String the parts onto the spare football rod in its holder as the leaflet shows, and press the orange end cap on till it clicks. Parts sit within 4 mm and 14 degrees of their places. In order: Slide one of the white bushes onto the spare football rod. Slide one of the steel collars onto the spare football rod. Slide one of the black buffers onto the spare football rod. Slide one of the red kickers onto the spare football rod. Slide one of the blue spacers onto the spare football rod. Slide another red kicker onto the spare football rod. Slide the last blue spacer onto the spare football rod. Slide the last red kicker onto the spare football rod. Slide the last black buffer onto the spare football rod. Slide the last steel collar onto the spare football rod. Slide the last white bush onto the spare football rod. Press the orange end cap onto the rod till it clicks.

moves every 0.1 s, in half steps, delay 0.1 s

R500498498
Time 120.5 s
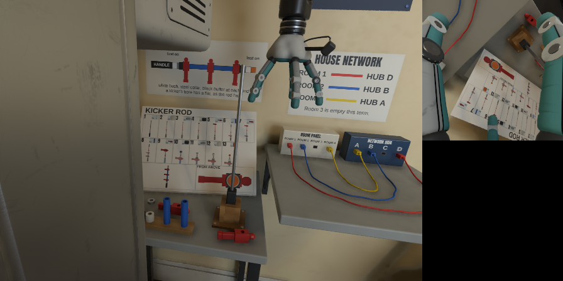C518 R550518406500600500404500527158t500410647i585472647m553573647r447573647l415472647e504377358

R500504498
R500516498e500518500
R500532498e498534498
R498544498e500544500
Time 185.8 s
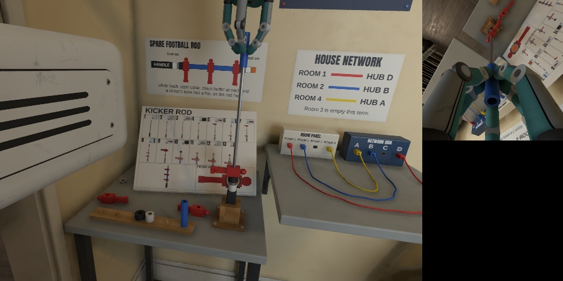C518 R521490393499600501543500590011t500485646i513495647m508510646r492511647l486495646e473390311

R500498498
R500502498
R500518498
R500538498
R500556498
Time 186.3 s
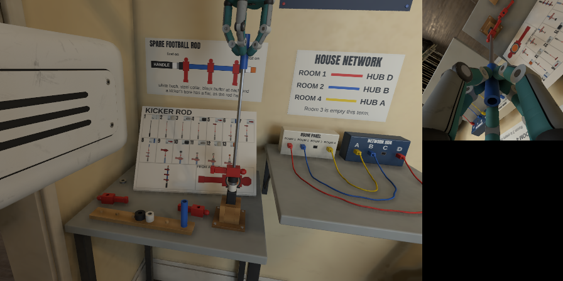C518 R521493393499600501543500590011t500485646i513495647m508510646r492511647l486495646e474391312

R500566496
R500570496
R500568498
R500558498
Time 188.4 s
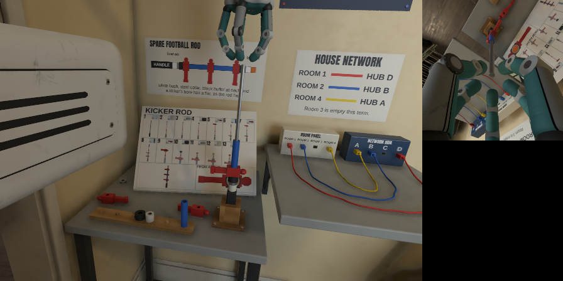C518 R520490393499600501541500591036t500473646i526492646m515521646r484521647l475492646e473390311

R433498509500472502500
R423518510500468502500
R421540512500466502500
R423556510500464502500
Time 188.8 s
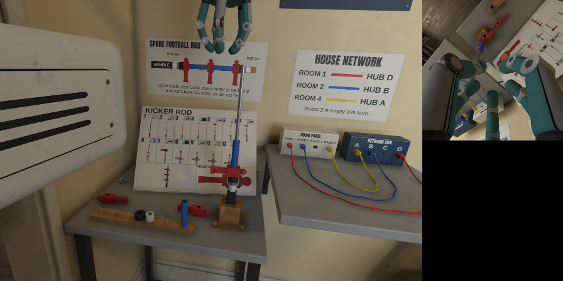C518 R504492396498600500520500598037t500473647i526492646m516522647r484521646l474492647e468389311

R427566510500464502500
R431568510500466504500
R433572509500466504500
R432574507502466502500
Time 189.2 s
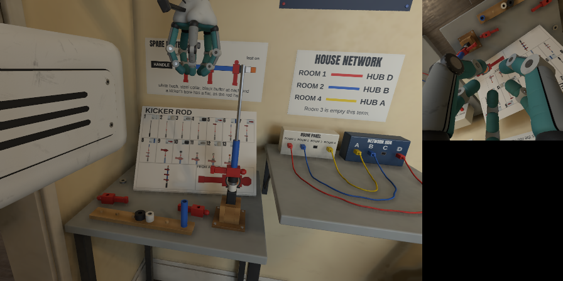C518 R487507399497600499493501600037t500473647i526492646m516522647r484521646l474492647e465392317

R435574509502468502500
R436576507502470502500
R437578509502474504500
R437576509502476504500
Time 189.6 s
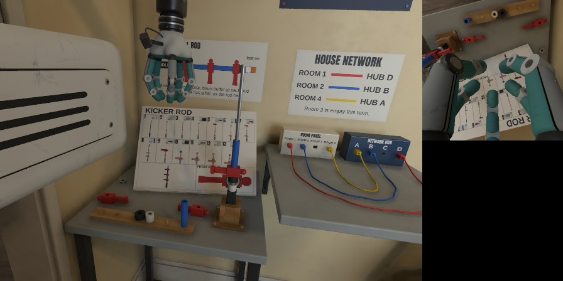C518 R472525402496600499469500595037t500473647i526492646m516522647r484521646l474492647e462397327

R438576507500478502500
R438576507500482502500
R439578509502486502500
R438578507502486502500
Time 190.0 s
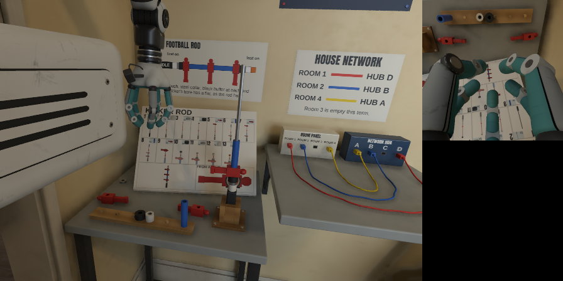C518 R458543404495600498454500589037t500473647i526492646m516522647r484521646l474492647e457405339

R438578507502488502500
R438576507502492502500
R438578507502494500500
R440578507502494500500
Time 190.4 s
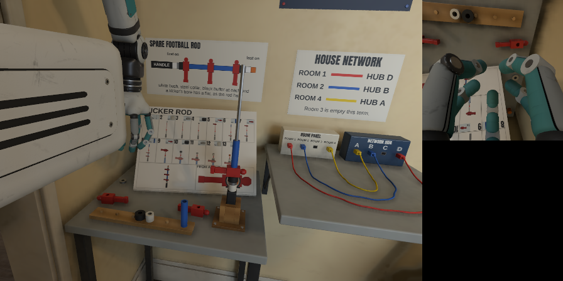C518 R444561406495600498447499585037t500473647i526492646m516522647r484521646l474492647e449417349

R440576507
R444572506500498502500
R458556503
R472536502
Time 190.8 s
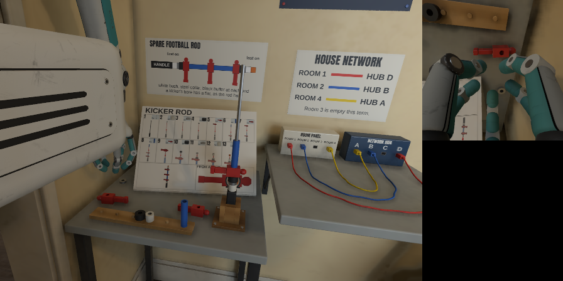C518 R431578408495600497445500584037t500473647i526492646m516522647r484521646l474492647e442430356

R486514501
R498502498
hold
hold
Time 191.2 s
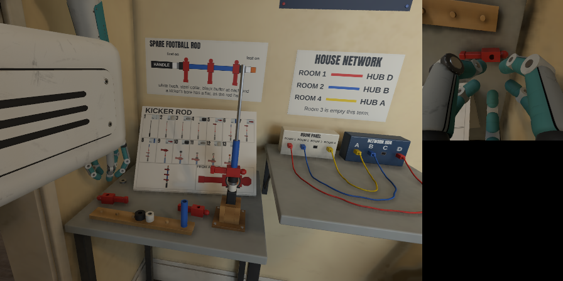C518 R428581409495600498445499584037t500473647i526492646m516522647r484521646l474492647e441432357

Rt500498500i501499501m501501500r499501500l499500500
Rt500495500i504498501m503504500r497504500l495498500
Rt500492500i508497500m505507500r495507500l492497500
Rt500491500i508497500m505508500r495508500l491497500
hold
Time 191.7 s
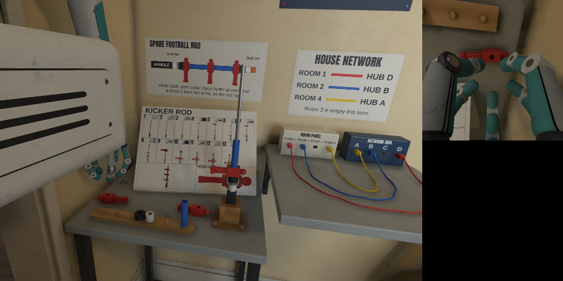C518 R428581409495600498445499584048t500467647i530490647m519526647r481526646l470490647e441432357

Rm502503500r498503500
hold
Ri501500500
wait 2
R502500498
R502516498
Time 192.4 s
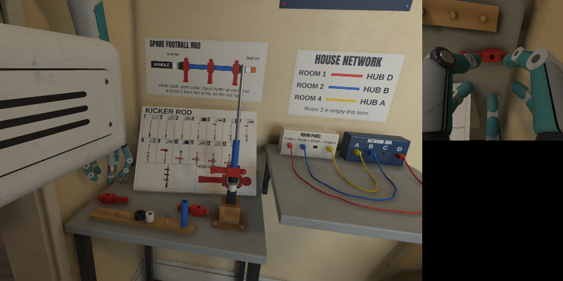C518 R428581409495600498445499584058t500463647i535489647m521530647r479530646l465488647e441432357

R502534498498500500500
R502548498496500500500
R502554500
R502548498
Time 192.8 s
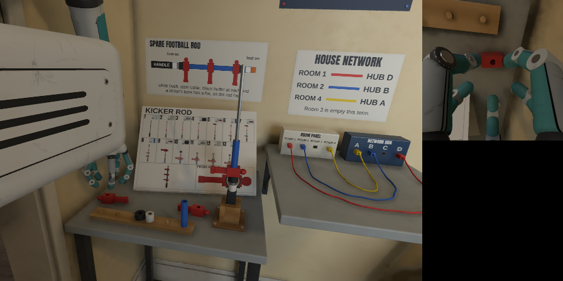C518 R428590409494600496445501584058t500463647i535489647m521530647r479530646l465488647e441441361

R502536496
R500526498
R500520498
R502510498
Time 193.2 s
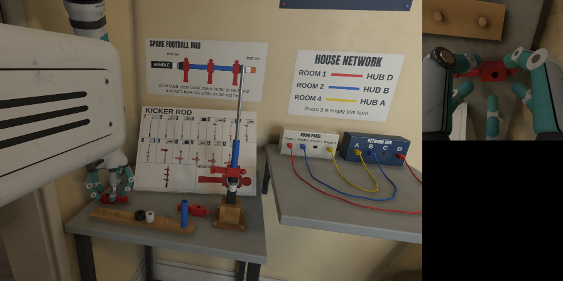C518 R428598409494600496445500584058t500463647i535489647m521530647r479530646l465488647e440447363

hold
hold
hold
R500498498t500502500i498501500m499498500r501499500l502501500
R498498498t500506500i495502500m497495500r502496500l505502500
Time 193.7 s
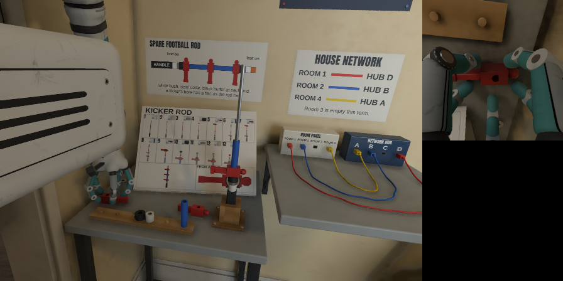C518 R428599409494600496445500584058t500463647i535489647m521530647r479530646l465488647e440447363

R498498498
R498498496t500506500i495502500m497496500r503496500l505502500
R498498496t500506500i495502500m497496500r503496500l506502500
R498496498t500506500i495501500m497496500r503496500l506502500
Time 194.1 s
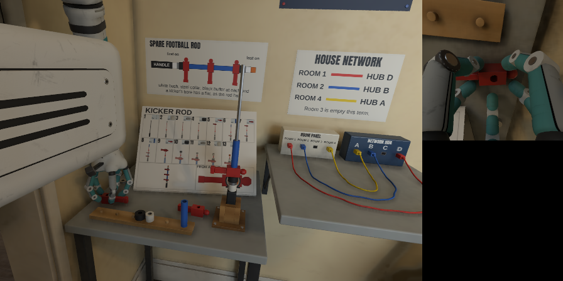C518 R428599408494600496445500584047t500469647i530491647m518525647r481526646l470490647e440447363

Rt500506500i495501500m497496500r503496500l506502500
Rt500506500i494501500m497495500r503496500l506502500
Rt500501500i495502500m497495500r503496500l506501500
Ri499501499m496495499r503496500l507501499
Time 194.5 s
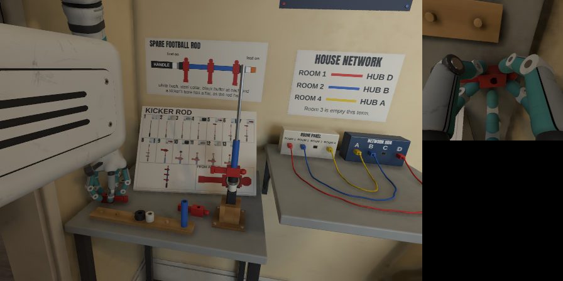C518 R427599409494600496445500584036t500475648i525491647m516522647r484521647l475493648e440447363

Rm499499499r503496500l502500499
Rt500500499r503496500
Rr503496500
Rr503496500
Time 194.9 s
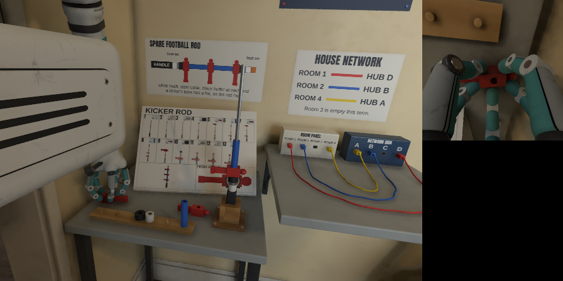C518 R427599409494600496445500584033t500474647i525492647m515522647r488517647l475493648e440447363

Rr503496500
Rr503496500
Rr503495500
R502494498r503495500
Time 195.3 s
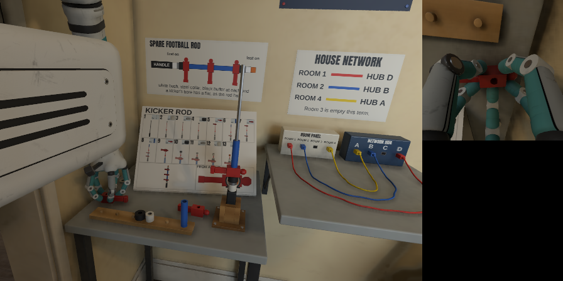C518 R427599409494600496445500584030t500474647i525492647m515522647r491513647l475493648e440447363

R502478498r504495499
R504456498500506498500r503497499
R512432501500526498500t500505498i493502497m495493496r505494495l509502496
R520416502500548496500t500510496i486505494m491487493r508489492l516504493
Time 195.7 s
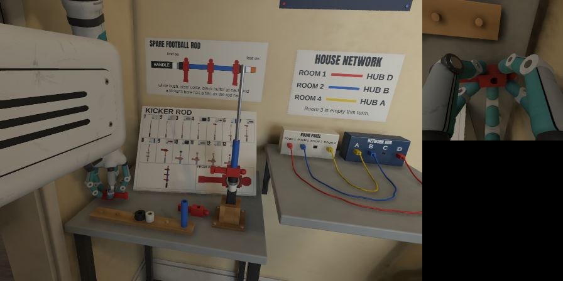C518 R428593408495600496449501586027t500474647i525491647m515522647r493510648l475493648e440439360

R526410504498560496500t500514494i481507491m488483490r511485488l521506489
R529414506498564496500t500513494i483507491m489485491
R529416506500566496500
R529418506500568496500
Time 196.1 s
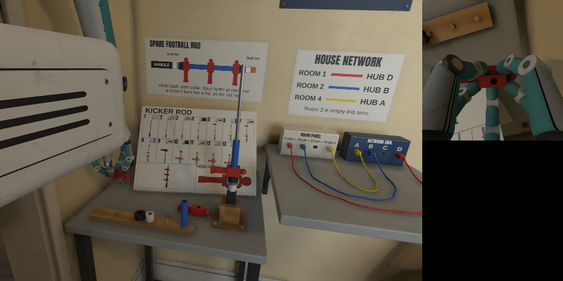C518 R434573410496600498493502600024t500476646i523491646m514520646r493509646l477493647e444424354

R532418503498566496500i485508492
R534418501498566496500
R540418501500566496500
R546418498500566496500
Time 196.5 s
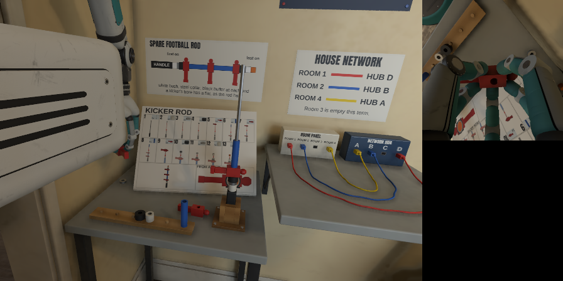C518 R441555411498600498544502590024t500476646i523491646m514520646r493509646l477493647e449413346

R552418496502566498500
R558418493502566498500
R563418489500566496500
R567418487500566496500
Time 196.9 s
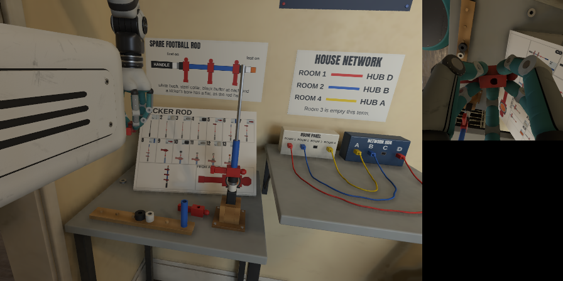C518 R453537411500600500582500557024t500476646i523491646m514520646r493509646l477493647e455403335

R573420484502564498500
R577424482502560498500
R579426480502558498500
R580428478502558498500
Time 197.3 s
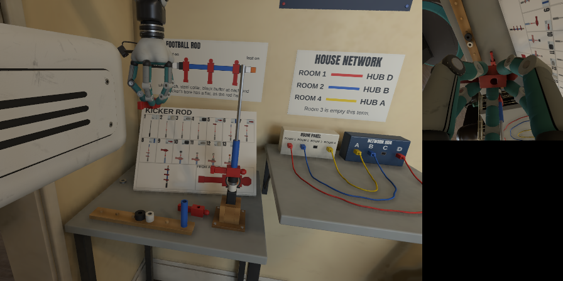C518 R469520407501600501599499512024t500476646i523491646m514520646r493509646l477493647e460395324

R582432475502558498500i485509492l520504490
R582434473502558498500
R584436471502558498500
R586438469502558500500
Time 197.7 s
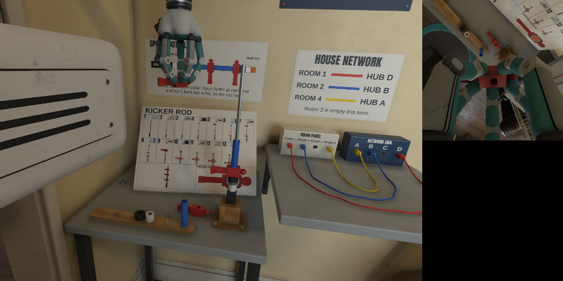C518 R487505402503600502594498467024t500476646i523492646m514520646r493509646l477493647e464390314

R588442467504558500500
R588444465504558498500
R587448461502558498500
R583454463504554500500
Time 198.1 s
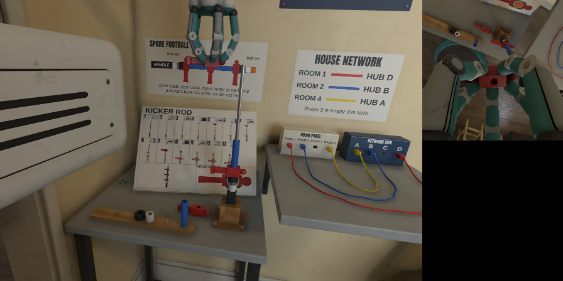C518 R507492395504600503570499428024t500476646i523492646m514520646r493509646l477493647e468388307

R566464471504542500500
R542476477500528498500
R521488488500514498500t500510495i488509493m492487493r509488491l517504491
Rt500508496i491508495m494489495r507490493l515503493
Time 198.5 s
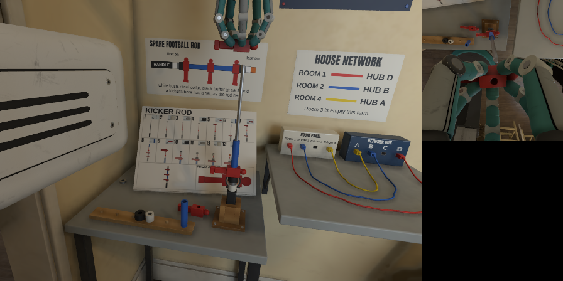C518 R520486389505600504547501412024t500476646i523492646m514520646r493509646l477493647e469387304

hold
hold
R500498496
hold
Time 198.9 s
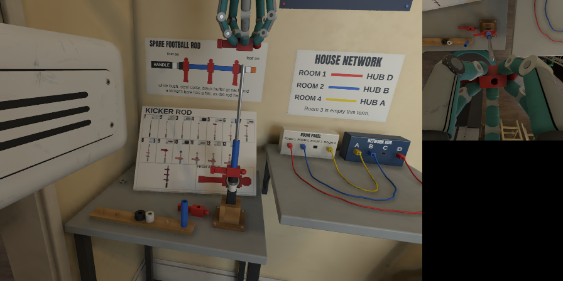C518 R520485389506600504546501411024t500476646i523492646m514521647r493509647l477493647e469387304

R500498496
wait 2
R500510504498502500500
R501522510494504502500
R501530510
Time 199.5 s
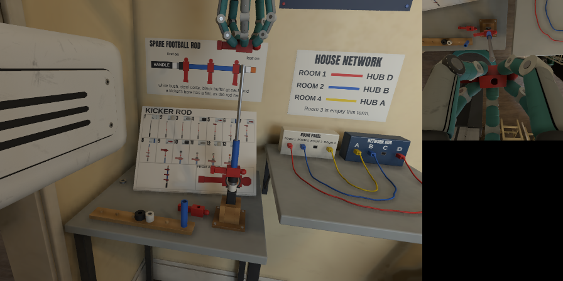C518 R520488390505600501545499411024t500476646i523492646m514521647r493509647l477493647e470388307

R500530506498502500500
R500522498
R500512496
R500508498
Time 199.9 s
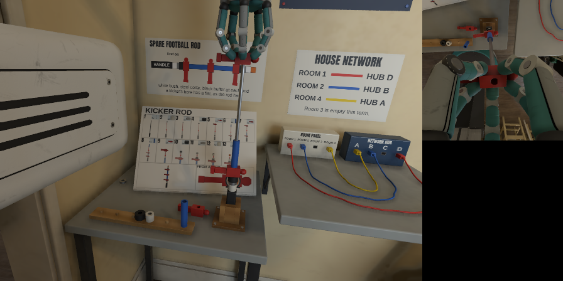C518 R520493391505600500544498410024t500476646i523492646m514521647r493509647l477493647e472389309

R500508498
hold
hold
hold
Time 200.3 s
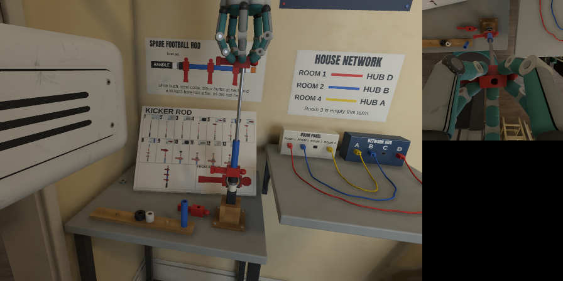C518 R520495391505600500544498410024t500476646i523492646m514521647r493509647l477493647e472390310

R502514498
R502532498
R500546498
R500554498
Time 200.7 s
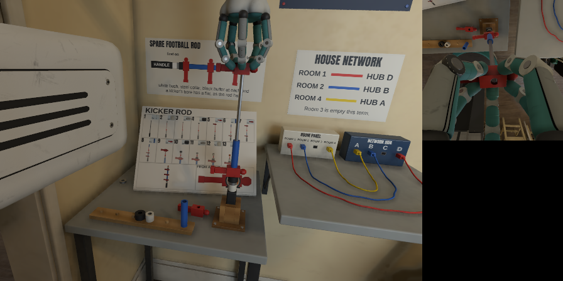C518 R520501392505600500544498410024t500476646i523492646m514521647r493509647l477493647e473391312

R500560496
R500558496
R500546496
R500532498i490508495m493488494l514503493
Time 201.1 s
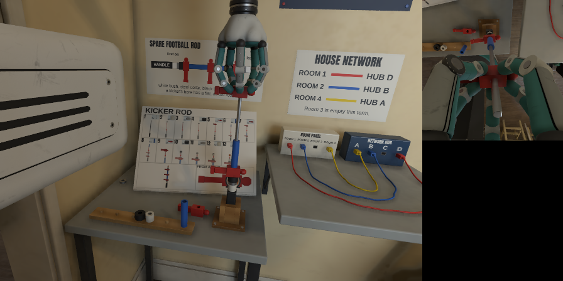C518 R520514391505600500544498410024t500476646i523492646m514521647r493509647l477493647e476394317

R500516498
hold
Ri490508494r508490493
hold
Rt500506497i492506496m495491496r506493495l511502495
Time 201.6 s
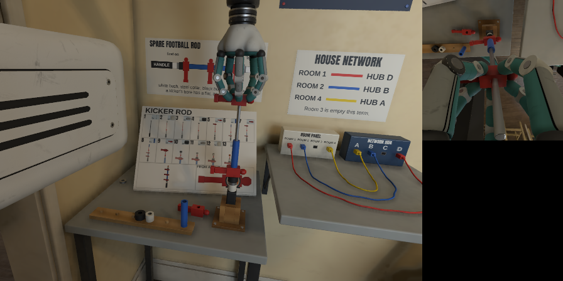C518 R520516391505600500544498410024t500476646i524492646m514521647r493509647l477493647e476394318

R502496498t500502499i497502499m498497499r502497498l504501499
R502494498t500499500i501500500m500501500r499500500l499500500
R500492498
R500490498t500499500i501500500m501500500r500500499
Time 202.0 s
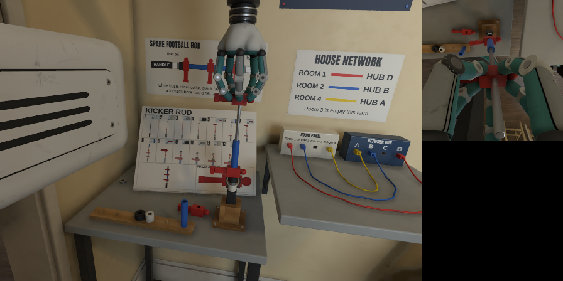C518 R520516392505600500544498410027t500475646i524491646m515522647r492510647l475493647e476394318

R500474496t500499500i501500500m501500500r500501500l500499500
R500452496t500497500i503499500m502502500r499502500l498499500
R500426498t500494500i506499500m503504499r496506499l495498499
R500408498r494508499l495497499
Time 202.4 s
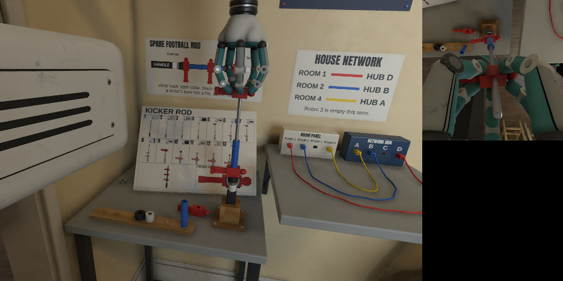C518 R520508391505600500544498410030t500472646i526491646m516523647r491511647l474493647e474392314

R500412498t500497500i503500500m501501499r493510499l498498499
R496430496t500501500i500501500m500499500r493510500l500499500
R473460494498494500500i498501500r495507501
R449490488498490500500
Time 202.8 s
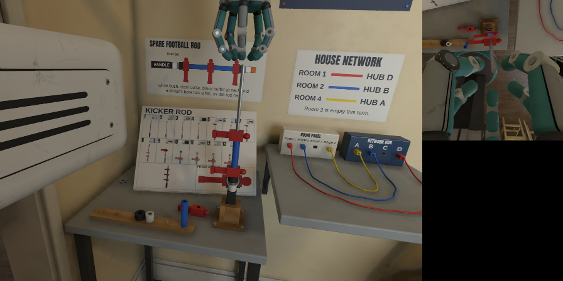C518 R518491391505600501545498411042t500469646i530491646m518525646r484521646l471491646e470388308

R428522484498486502500
R420546480500480502500
R434570479500478502500
R452588482498476502500
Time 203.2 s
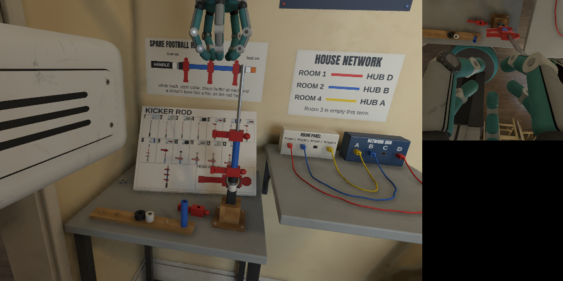C518 R503498388505600500556498417043t500470646i528491646m517524646r482524647l471491646e465387305

R469598484498476502500
R477600484500476502500
R483602483500476504500
R487602485500476502500
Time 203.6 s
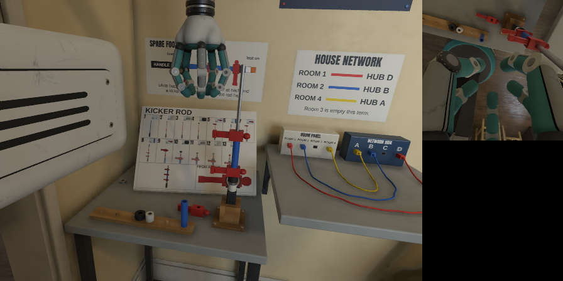C518 R495520385503600500570497429043t500470646i528491646m517524646r482524647l471491646e468391315

R489602485500476502500
R487602485500474502500
R487602485502470502500
R485600487502468502500
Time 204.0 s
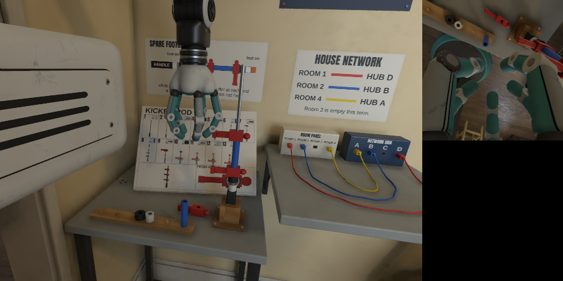C518 R492544382502600499583498445043t500470646i528491646m517524646r482524647l471491646e472399328

R487596487500468502500
R489590491500468502500
R493570492502478502500
R498548494502490502500
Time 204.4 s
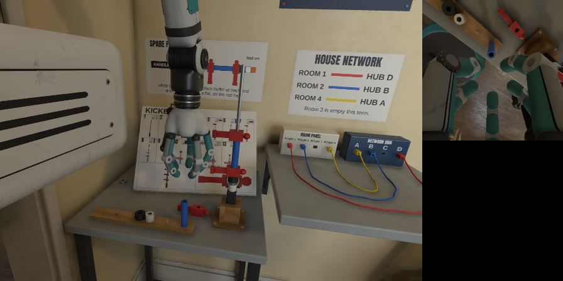C518 R489565380500600499594499466043t500470646i528491646m517524646r482524647l471491646e476411340

R500522496
hold
R502498498
hold
